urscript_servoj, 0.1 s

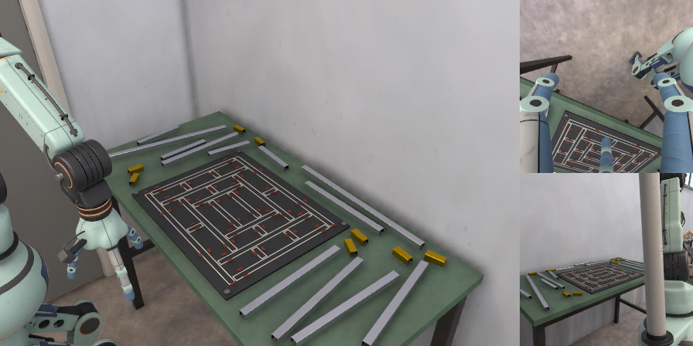R joints 69 10 110 12 57 -165, 150 -395 174, 0 0 -100, 0 100 0, 142, tips 0 -82 147, 71 41 147, -71 41 147. Torso joints 199. Base. Camera 22 -1116 844, 47 68 -56, 81 -59 -3
servoj([1.2065, 0.1792, 1.9161, 0.2037, 0.9906, -2.8842])
rq_move(0)
set_thumb([0.000, -0.082, 0.147])
set_index([0.071, 0.041, 0.147])
set_middle([-0.071, 0.041, 0.147])
set_torso([0.199])
set_base([0.000, 0.000, 0.0000])

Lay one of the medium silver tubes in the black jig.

servoj([1.2102, 0.1675, 1.9024, 0.2093, 1.0138, -2.8869])
set_torso([0.178])
